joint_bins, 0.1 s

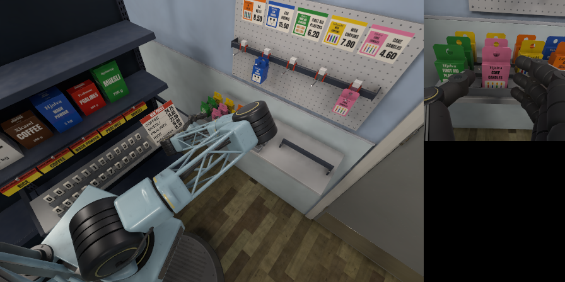R joints 33 83 51 125 4 -107 41, 757 18 54, 92 -37 -14, -38 -93 0, 63, tips 0 -44 176, 30 41 178, 0 42 179, -30 42 178. Torso joints 543. Base. Camera 43 -285 835, 57 24 -78, 35 -94 -4

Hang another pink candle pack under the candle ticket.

128 128 128 126 128 131 128 108 128 128 128 128 128 128 128 128 128 128 128 128 128 128 128 128
